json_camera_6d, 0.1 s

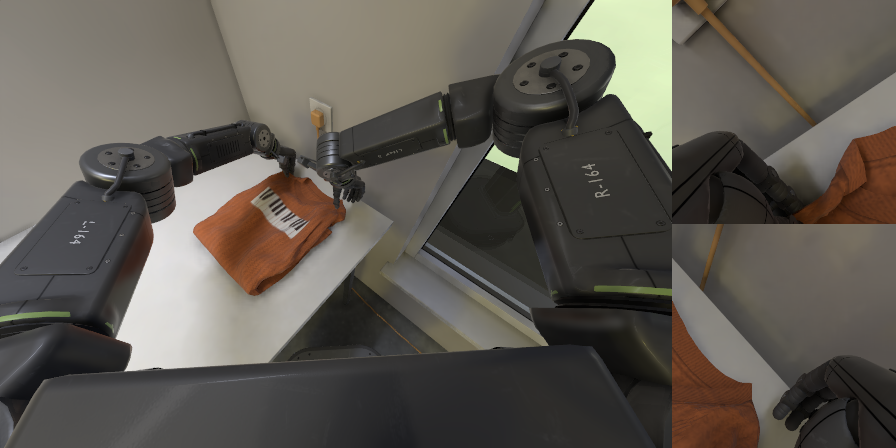R 16 -64 614, -13 69 71, 55 -55 63, 32, tips 12 16 104, 17 62 106, 3 62 105, -11 62 102, -23 63 92. L -154 -171 745, -4 61 79, -49 68 -55, 0, tips 11 -29 105, 18 -42 105, 2 -42 106, -11 -39 102, -23 -40 92. Base. Head -3 56. Camera 1325, 0 -55 -83
{"right": {"position": [0.016, -0.064, 0.614], "rotation": [-0.825, -0.473, 0.309, 0.550, -0.547, 0.631], "gripper": 0.032, "thumb": [0.012, 0.016, 0.104], "index": [0.017, 0.062, 0.106], "middle": [0.003, 0.062, 0.105], "ring": [-0.011, 0.062, 0.102], "little": [-0.023, 0.063, 0.092]}, "left": {"position": [-0.154, -0.171, 0.745], "rotation": [0.869, 0.410, -0.277, -0.493, 0.676, -0.547], "gripper": 0.000, "thumb": [0.011, -0.029, 0.105], "index": [0.018, -0.042, 0.105], "middle": [0.002, -0.042, 0.106], "ring": [-0.011, -0.039, 0.102], "little": [-0.023, -0.040, 0.092]}, "base": [0.000, 0.000, 0.000], "head": [-0.052, 0.979]}

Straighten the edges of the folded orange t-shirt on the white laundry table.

{"right": {"position": [0.013, -0.057, 0.606], "rotation": [-0.825, -0.471, 0.312, 0.548, -0.531, 0.646], "gripper": 0.033, "thumb": [0.012, 0.017, 0.104], "index": [0.017, 0.061, 0.106], "middle": [0.003, 0.062, 0.105], "ring": [-0.011, 0.061, 0.102], "little": [-0.024, 0.064, 0.091]}, "left": {"position": [-0.155, -0.172, 0.745], "rotation": [0.869, 0.409, -0.278, -0.493, 0.677, -0.547], "gripper": 0.000, "thumb": [0.015, -0.053, 0.096], "index": [0.017, -0.031, 0.101], "middle": [0.004, -0.036, 0.103], "ring": [-0.010, -0.039, 0.102], "little": [-0.023, -0.040, 0.092]}, "base": [0.000, 0.000, 0.000], "head": [-0.052, 0.979]}
